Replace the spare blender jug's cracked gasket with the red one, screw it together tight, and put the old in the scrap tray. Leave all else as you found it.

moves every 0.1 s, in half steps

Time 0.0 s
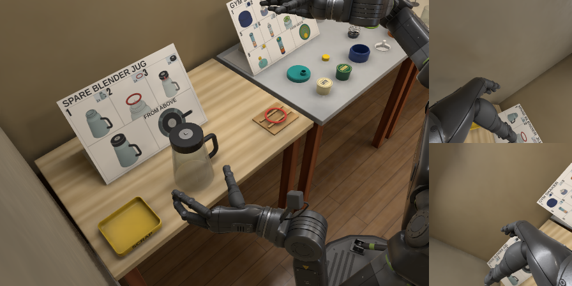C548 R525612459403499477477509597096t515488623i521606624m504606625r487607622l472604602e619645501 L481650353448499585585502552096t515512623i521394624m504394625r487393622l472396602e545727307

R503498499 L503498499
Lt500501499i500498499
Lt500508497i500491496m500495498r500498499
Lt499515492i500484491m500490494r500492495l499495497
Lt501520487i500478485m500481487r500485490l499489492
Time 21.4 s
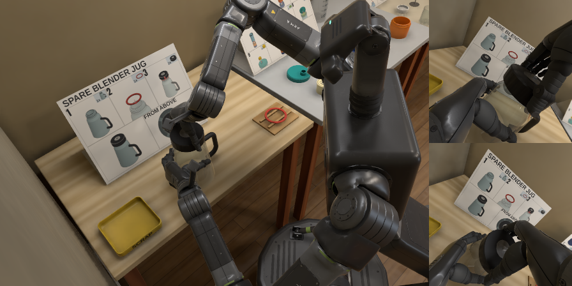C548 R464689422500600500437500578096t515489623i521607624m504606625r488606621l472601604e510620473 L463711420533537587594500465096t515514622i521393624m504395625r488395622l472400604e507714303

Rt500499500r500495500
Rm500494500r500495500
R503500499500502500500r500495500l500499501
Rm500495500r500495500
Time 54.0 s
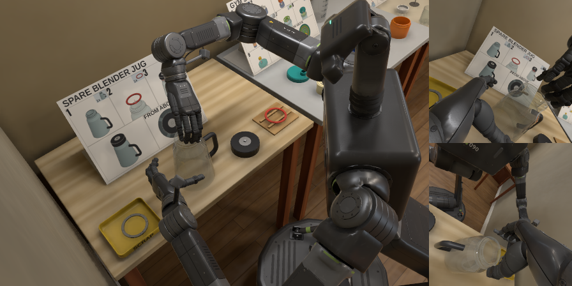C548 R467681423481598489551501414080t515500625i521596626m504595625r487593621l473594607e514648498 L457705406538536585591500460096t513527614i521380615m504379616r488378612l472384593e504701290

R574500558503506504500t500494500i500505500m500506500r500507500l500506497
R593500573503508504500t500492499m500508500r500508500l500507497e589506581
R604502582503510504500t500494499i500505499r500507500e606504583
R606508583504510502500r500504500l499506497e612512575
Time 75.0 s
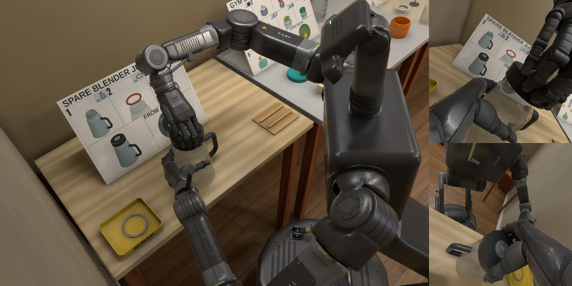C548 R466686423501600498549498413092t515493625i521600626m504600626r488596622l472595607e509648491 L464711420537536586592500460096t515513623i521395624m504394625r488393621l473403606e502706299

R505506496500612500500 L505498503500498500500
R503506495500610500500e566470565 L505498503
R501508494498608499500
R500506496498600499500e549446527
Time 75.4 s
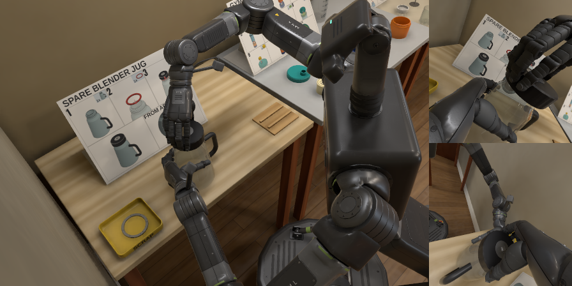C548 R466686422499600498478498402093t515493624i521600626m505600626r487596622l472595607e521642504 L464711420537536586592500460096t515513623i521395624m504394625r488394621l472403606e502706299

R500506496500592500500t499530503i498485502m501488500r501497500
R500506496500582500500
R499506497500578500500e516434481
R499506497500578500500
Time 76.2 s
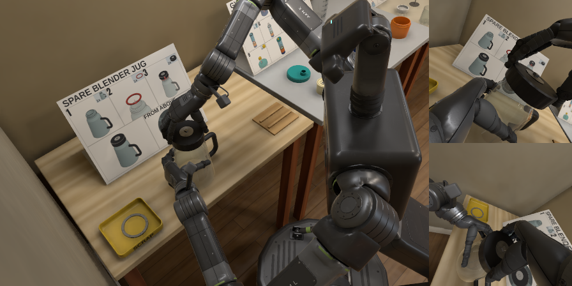C548 R465687421498600499402497479092t513492624i521599626m504600626r487596622l472595607e526619496 L464711420537536586592500460096t515513623i521395624m504394625r488394621l472403606e502706299

R496506500500610500500e456454397
R496506500501614498500
R495506502501616498500e456470381 Li500519504l500501501
R496506503501616498500
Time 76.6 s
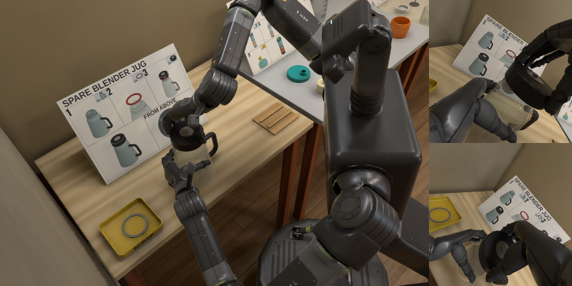C548 R464687421498600501414498550092t513493624i520599626m504600626r487596622l472595607e518612476 L464711420537536586592500460096t514513623i520395624m504394625r487394621l472402606e502706299

R498506504502606501500t502522504i499490502m501491501r500497500l500501500
R499506502500572500500t501507502i500497501m500497501r500499500 Lr501507502l500499500
R502506501500534500500t501500500i500501500m500501500r500501500
Rt501500500l500501500
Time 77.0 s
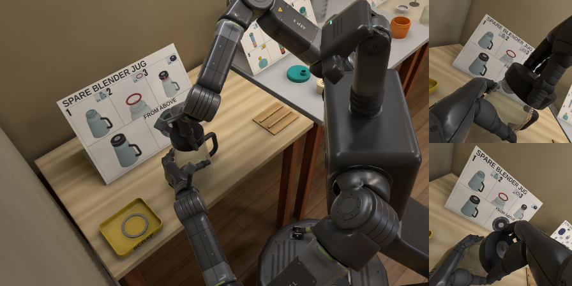C548 R463687421498600502449497586096t512491624i521602625m504602627r487598622l472596607e513612463 L464711420537536586592500460096t515513623i521395624m504394625r488393621l472402606e502706299

R504506502501502498500t501499500i500501500m500501500r501501500l500502499 Ll500502501
R502504501501502498500t501499500m500502500r501502500l500502499
R504502502500504500500t501495498i500504498m500506498r500506500l500506497
Rt502490495i500510495m500510495r500515496l500511494
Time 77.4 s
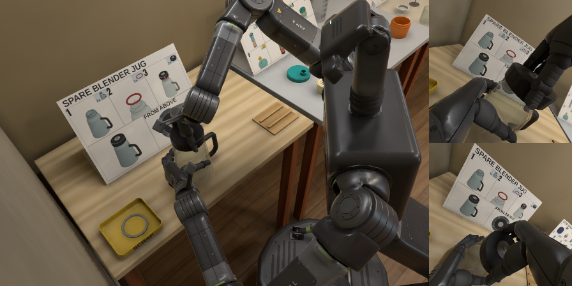C548 R463688421499600503450497587096t513489623i521606624m504605626r487601622l472597606e512612463 L464711420537536586592500460096t515513623i521395624m504394625r488394622l472403606e502706299

Ri500511494m500508496r500513496
R504502502496500498500t501495497i500511493
R504500505495494497500i500508495l500504497
R504500505495454497500i500501499l500504497e517496542
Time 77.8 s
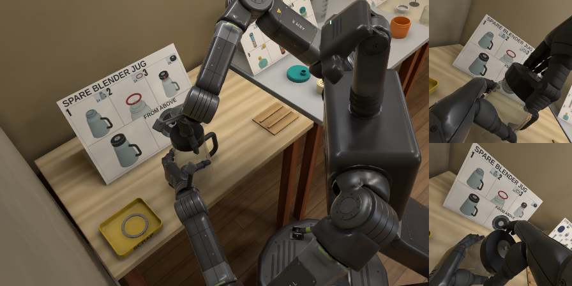C548 R464688421500600501450499586096t515481619i521616619m503612622r487613618l472607600e513612464 L464711420537536586592500461096t515513623i521395624m504394625r488394622l472403606e502706299

R505498503498412499500i500496502
R506498501500384500500l499503498
R507496499500378500500l499503498e539524612
R506498501498376499500
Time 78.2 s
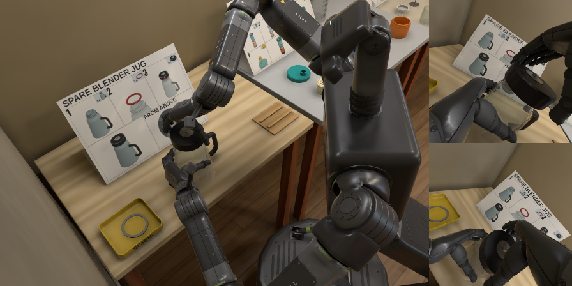C548 R464688421501600500407501536096t515481619i521612621m504612622r487614618l472610598e519614481 L464711420537536586592500461096t515513623i521395624m504394625r488394622l472403606e502706299

R506498501497378501500l500501499e544546608
R505498503499388502500 Lt500464504i499518504m500516501r501506502
R505496503499400502500
R504498502499406502500
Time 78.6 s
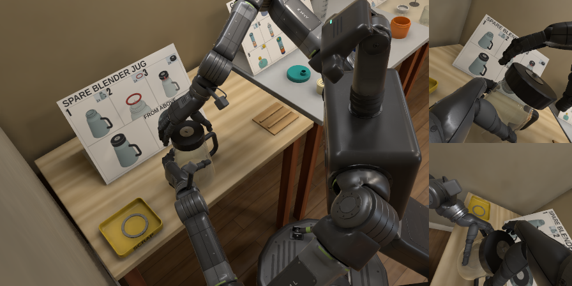C548 R465688421501600501408501462096t515481619i521612621m504612622r487614618l472611598e525623498 L464711420537536586592500461096t515512623i520395624m504394625r488393622l472403606e502706299

R501498503497412501500
R501498503498412499500
R503498504498412499500
R504498502500404500500e467584503
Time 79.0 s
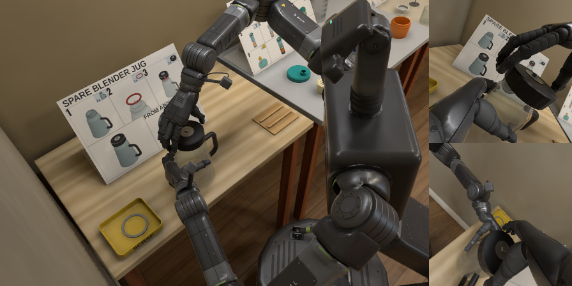C548 R466688422501600500445501416096t515481619i521612621m504612622r487614618l472611598e524636504 L464711420536536586592500461096t515513623i520395624m504394625r488393622l472403606e502706299

R503498504499398502500
R503498504500388500500
R501500503500380500500e435540438
R501500503500378500500
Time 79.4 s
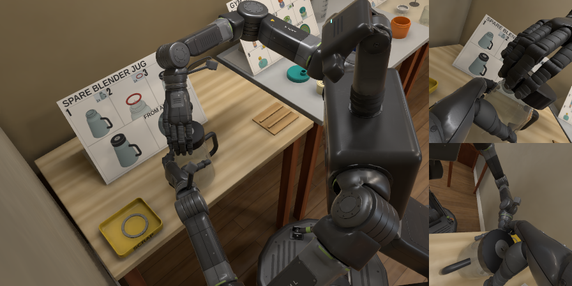C548 R466688423500600500515500401096t515481619i521612621m504612622r487614618l472611598e514648498 L464711420536536586592500461096t515513623i520395624m504394625r488394622l472403606e502706299

R501498503500380500500t500501501i500498501m500498501r500498501l500498501
R501498503500414500500t500504503i500494503m500495503r500495503l500495504e451502425
R502498501502456501500t500505503l500495504
Rt501506503i500495503m500495502r500495503l500495504
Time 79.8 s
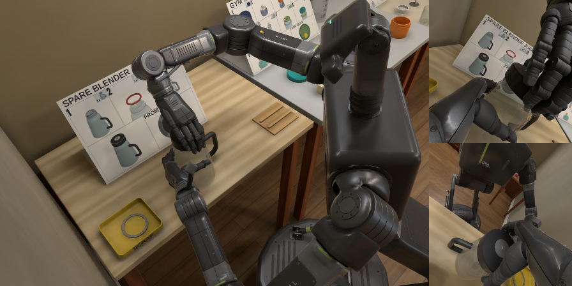C548 R465688423500600499568499426096t515483621i521608623m504609624r487610620l472607600e505650486 L464711420537536586592500461096t515513623i520395624m504394625r488394622l472403606e502706299

Rt500507503i500496502m500494501r500495501l500495503
Rm500494500r500494501l500496502
Rt500504501i500501499m500495500r500495500 Lt500465505i500517504r500506501l500502501
Rt500499500m500495500r500495500
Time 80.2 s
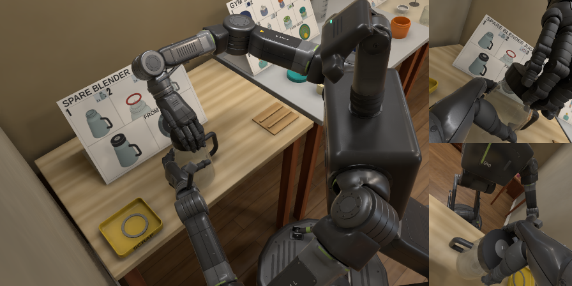C548 R466688423500600500568500427096t515489623i521608623m504601625r488602622l472601604e505650485 L464711420536536586592500461096t515513623i521395624m504394625r488394622l472403606e502706299

R500500500500500500500m500494500r500495500l500501500
R500500500500498500500r500495500l500502499
R499500502500496500500t500513503i500497500m500502500r500501500l500499501
Rt500527505i500492502m500500501
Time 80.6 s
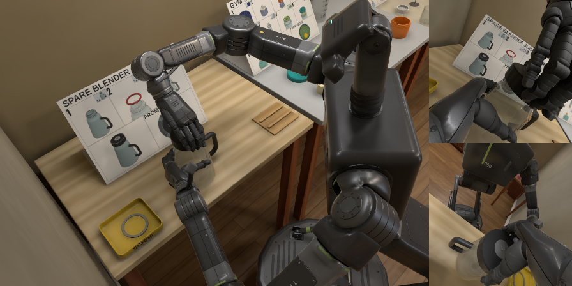C548 R466688423500600500569500428096t516489623i521607624m504600625r488599622l472601604e505650485 L464711420537536586592500461096t515513623i521395624m504394625r488394622l472403606e502706299

R501500503500514500500t500538504i499486503m500495501
R502500501502558501500i499484503m500492501
R504502497502600501500i499484503e550494577
R504502497500622500500t501533503i499483503
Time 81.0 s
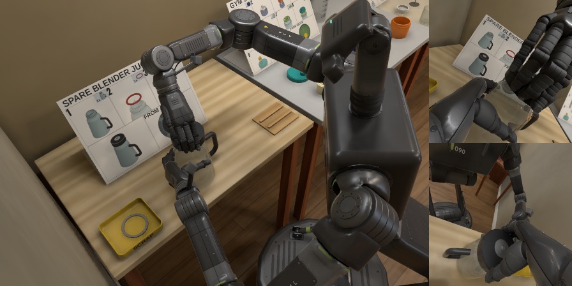C548 R465688423500600501533501405096t515492624i522607624m504600626r488601622l472601604e509649492 L464711420536536586592500461096t515513623i521395624m504394625r488394622l472403606e502706299

R505502496499622502500e570470579
R503502495499616502500 Lt499465505i500516504m501516502
R502502492499610502500i499489502m501491500
R503500490497600501500e539440516
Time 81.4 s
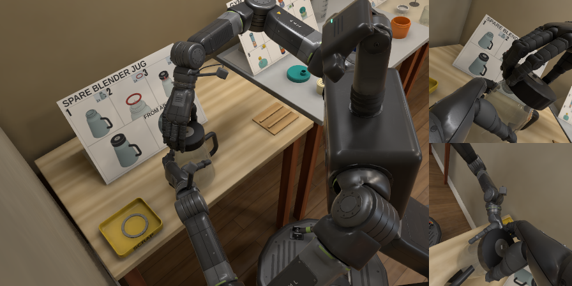C548 R466688423500600501458501409093t515493624i521602624m504601625r488601622l472601604e522643504 L464711420536536586592500461096t515513623i521394624m504395625r488394622l472403606e502706299

R501500489499594502500
R500500491500590500500
R498500490499588502500
R497502492499590502500t504532503
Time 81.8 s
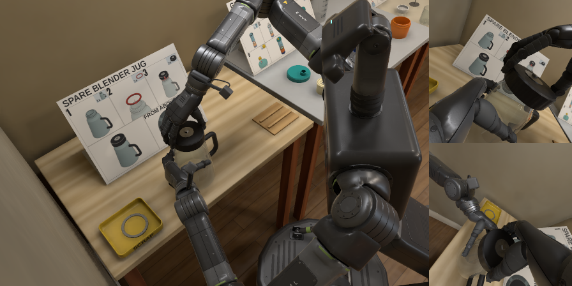C548 R465688422501600501414501449093t513493624i521602624m504601625r488601622l472601604e526630503 L464711420537536586592500461096t515513623i521394624m504395626r488394622l472403606e502706299

R497502492499594502500e480446447
R496502494499606502500
R496502494499616502500e459446405
R496502495500624500500t506531503i499489502m501490501
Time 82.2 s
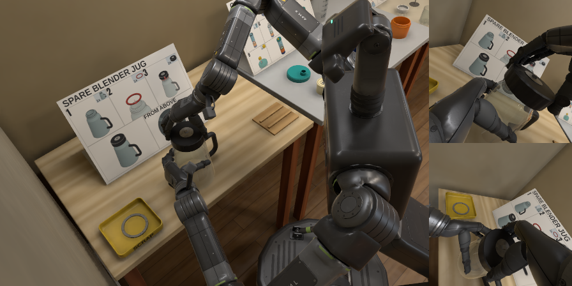C548 R465689422501600500402501518093t513494624i521603624m503601625r488601622l472601604e521620491 L463711420536536586592500461096t515513623i521394624m504394626r488394622l472403606e502706299

R493500496502626501500e451464381
R494500499502624501500e454478384
R496502500502614501500t504521503i499492502m501492501
R497502501502576501500t501506501i500498501m500498500
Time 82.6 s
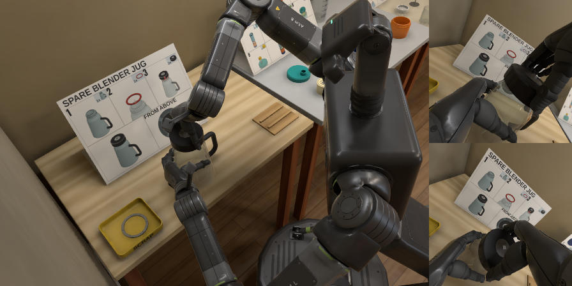C548 R464689422501600499443501582094t513494625i520603624m503602625r488601622l472601604e512615470 L463711420537536586592500461096t515513623i521394624m504394626r488394622l472403606e502706299

R497500501502534501500t500499500i500501500m500501500r500501500
Rt501498500r500502500l500501499
R500500500499502502500t502499500i501501500m501502500r500503500l500502499
Rt502500500i500500501m501502500r500503500l500503498
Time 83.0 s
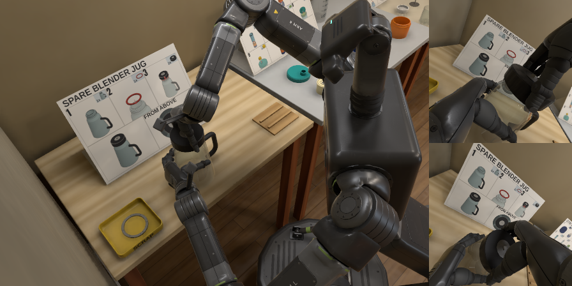C548 R464689422500600500449500586096t512490623i521606624m503604625r488603622l472601604e511616466 L464711420536536586592500461096t515513623i521394624m504394626r488394622l472403606e502706299

R502500501500502500500t503496498i501506498m501506498r500506499l500504498
Rt503490495i500509495m500510496r500510496l500507495
R504498502500492500500t502490495i501507496m500507497
R504498500500452500500t501495497i500507495e516494535 Lt499466505m500517501r501507502l499501501
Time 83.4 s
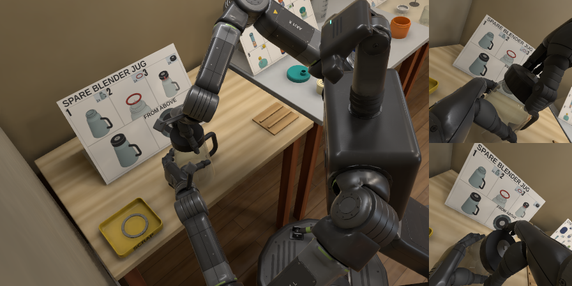C548 R464689421500600500446500584096t515481619i521612622m503613622r487613618l473605602e511616466 L464711420536536586592500461096t515513623i521394624m504394626r488394622l472403606e502706299

R504498500499408502500t500499500
R507498499499382502500i500501499
R509498500500378500500i500498501e544524612
R506498501500378500500e546534607
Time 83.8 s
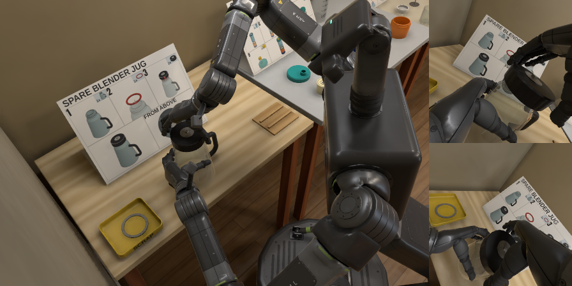C548 R465689421501600501403501523096t515481620i521614620m503613622r487614618l473605602e517618483 L464711420536536586592500461096t515513623i521394624m504394626r488394622l471404607e502706299

R506496501500378500500
R505496503497388501500
R505498503497396501500
R503498504497406501500
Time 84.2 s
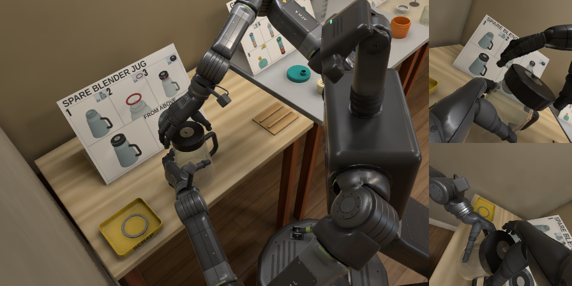C548 R465689421500600501413501451096t515481620i521613620m503613622r487614618l473605602e524627500 L464711420536536586592500461096t515513623i521394624m504395626r488394622l471404607e502706299

R503498504497410501500
R503498504498412499500
R504498502498412499500
R501498503500406500500e467570494
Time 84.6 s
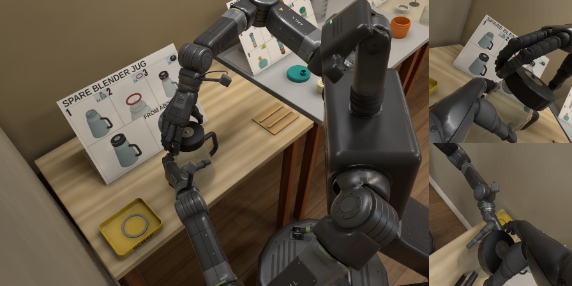C548 R466689422501600500455501411096t515481620i521613620m503613622r487614618l473605602e524639505 L464711420536536586592500461096t515513623i521394624m504395626r488394622l471404607e502706299

R503498504500396500500
R503500504500386500500
R503498504498380499500
R501498503500376500500e431524415
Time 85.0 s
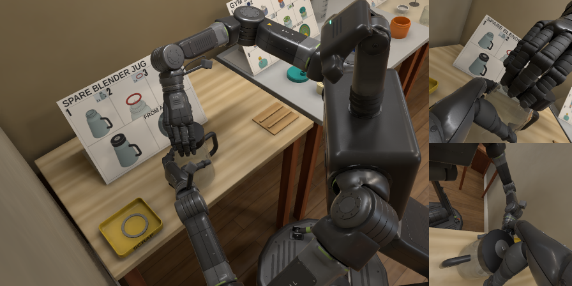C548 R466689423500600500529500404096t515481620i521613620m503613622r487614618l473605602e513650498 L464711420536536586592500461096t515513623i521395624m504395626r488394622l471404607e502706299

R501498503500382500500t500504502i500496502m501497502r500498502l499497502e436502406
R502498501500422500500t500506503i500494503m501495503r500495503l499495503
R502498501502464501500t500506503m500495503r500495503 Li500515504m500516501r501505501l501500500
Rt500505502i500495502m500494502r500494502l500497502
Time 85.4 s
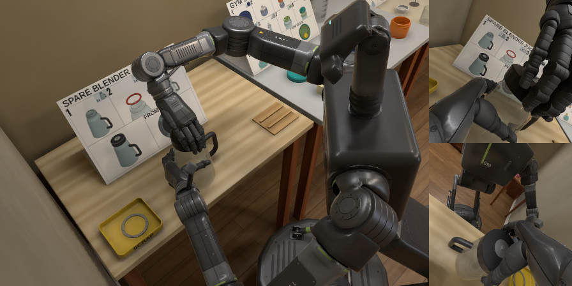C548 R465689423500600499569499427096t515486622i521607623m504608625r488609621l472600604e505651485 L464711420536536586592500461096t515513623i521394624m504395626r488394622l472404606e502706299

Rt500505502i500496502m500494501r500494501
Rt501500500m500495500l500498501 Ll499502501
Rt500499500i500498501m500495500r500495500l500496502
R502500501i500501500m500495500r500494500l500495502
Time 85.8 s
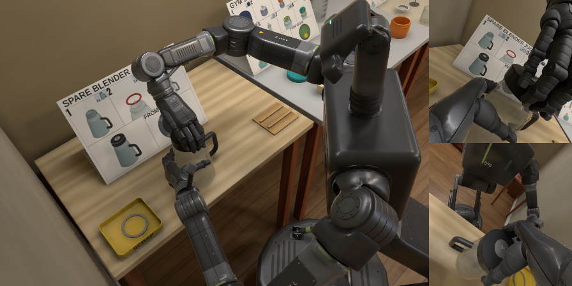C548 R465689423500600500569500427096t515486622i521606624m504601625r488602621l472596606e505650485 L464711420536536586592500461096t515513623i521394624m504395626r488394622l472404607e502706299

Rm500495500r500494500l500495502
Rm500495500r500494500
R503502504t500513503i500493502m500497500r500499500l500505498
Rt500526505i500487504m500494501
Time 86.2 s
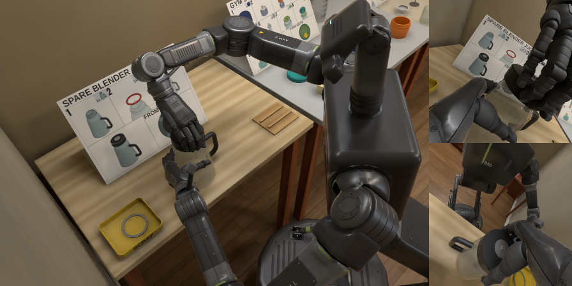C548 R466689423500600500569500427096t515488623i521606624m504599625r488597621l472595607e505651485 L464711420536536586592500461096t515513623i521394624m504395626r488394622l471404607e502706299

Rt501536505i499481505m500491501
Rt501533504m500490500
R501502503500500500500t500535503i499479504m500486499r500497500l500497501 Li499516504r500506501l501501500
hold
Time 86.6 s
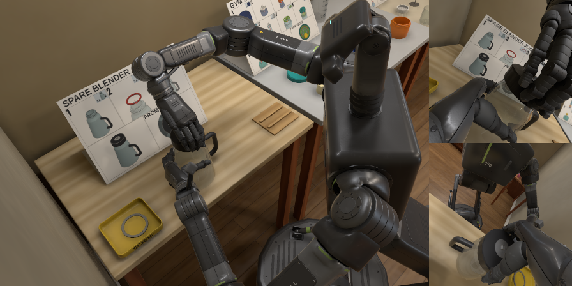C548 R465689423500600500569500427095t515492624i521604625m503599625r488596621l472596606e505651485 L464711420536536586592500461096t515513623i521394624m504395626r488394622l472404607e502706299

Rt500534503m501486500l500498501
R504502502500496500500
hold
R502502501500496500500
R502502501500522500500e510494516
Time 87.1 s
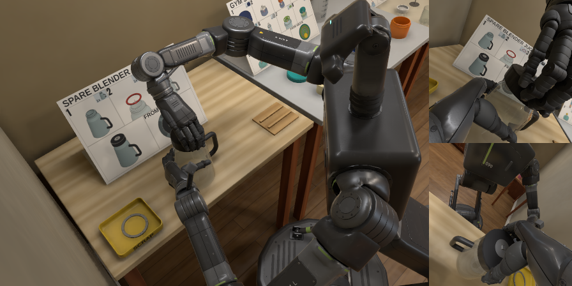C548 R465689423500600500570500428094t515492624i521603625m504600625r488596621l472595607e505651485 L464711420536536586592500461096t515513623i521395624m504395626r488394622l472405607e502706299

R504502500500566500500 Li500514504r500507502l499499500
R504504500500606500500e556488583
R505504498500622500500
R504504497500622500500 Lr501506501l500501500
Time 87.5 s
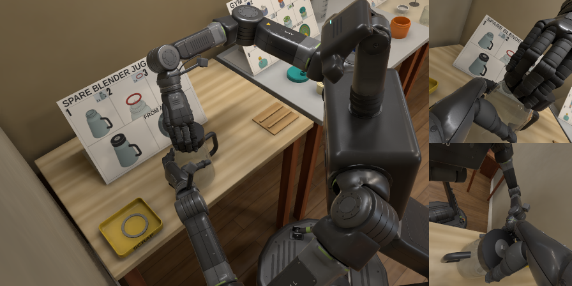C548 R466689423500600501519501402094t514492624i521603625m504600625r488595621l472595607e514648497 L464711420536536586592500461096t515513623i521393624m504395626r488394622l471403606e502706299

R503504495500616500500t501533503m500485500r500494501e558460552
R503502495499606502500
R503502495499600502500e541436517
R502502496500594500500i499483504r500498500
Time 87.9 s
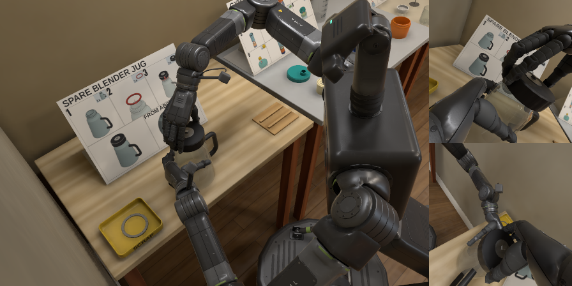C548 R466689422500600500449500414094t514491624i521602625m504599625r487594622l472595607e524639505 L464711420536536586592500461096t515514622i521393624m504395626r488395622l472405607e502706299

R500502496500588500500
R501504494500588500500e502436470
R500504496500590500500
R500504496501596498500
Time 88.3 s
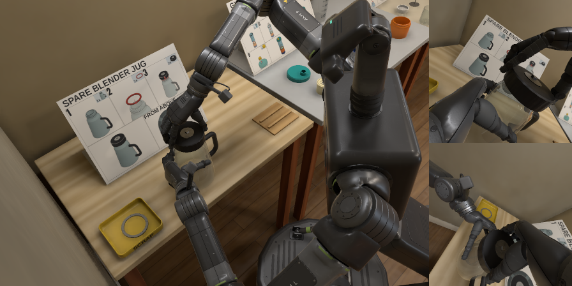C548 R465689422500600499409500458095t513491624i521603625m504598625r487594622l472595607e525627501 L464711420536536586592500461096t515514622i521393624m504395626r488395622l472405607e502706299

R497504496501608498500t504534504i499481504r501499500e462448420
R497504496503618499500
R497504496503624499500e449454384
R496504498503624499500
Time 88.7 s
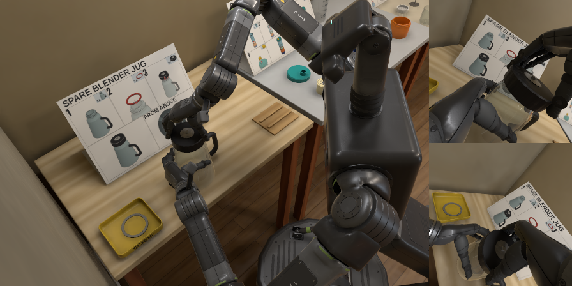C548 R465689422500600499405500531096t512489623i521603625m503598625r487594622l472595607e518618485 L464711420536536586592500461096t515514622i521393624m504395626r488395622l472405607e502706299

R498504499501626498500t506535504i499482503m501488500e454482384
R498504499500608500500
R500504500503566499500t508535504i498484503m500487500r500497500
Rt511534504i497488502m499485500r500494501 Lt501466505r500506501l499498499
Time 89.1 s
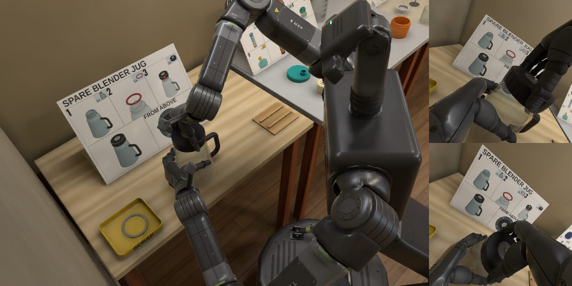C548 R463689422499600500445500584091t513493624i522598626m505600625r488598621l472595607e511615467 L464711420537535586592500460096t514514622i521395624m505396626r489396622l472406607e502706299

hold
hold
Rt505526503i498490502m499486500 L502500501500498500500
R506502501500506500500t501511502i499496501m500494500r500497500 Lt503466505i499513503r499505501
